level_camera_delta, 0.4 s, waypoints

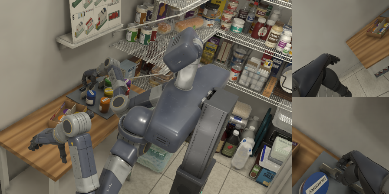R -155 995 1492, -7 100 5, -85 -9 53, 16, tips 15 31 124, 24 63 125, 6 62 125, -10 40 66, -21 39 60. L -189 829 787, 0 100 0, 87 0 -50, 96, tips 15 12 123, 21 -106 124, 4 -106 125, -13 -107 122, -28 -104 102. Base. Camera 1070, 10 56 82, 98 -18 0

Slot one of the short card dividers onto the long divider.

R500501500500500500494t500503500i500497500m500496500r500500500l500500500 L500500500500500500500 B500500500
